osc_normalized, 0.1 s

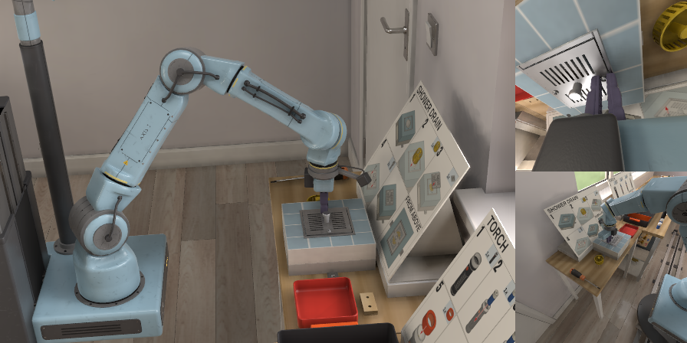R 575 -10 89, 0 0 -100, 16 99 0, 8. Base. Camera 404 -1583 1078, 1 87 -49, 100 -5 -5

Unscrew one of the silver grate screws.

[0.010, 0.000, 0.001, -0.001, -0.002, 0.330, 0.99, 0.000, 0.000, 0.000]
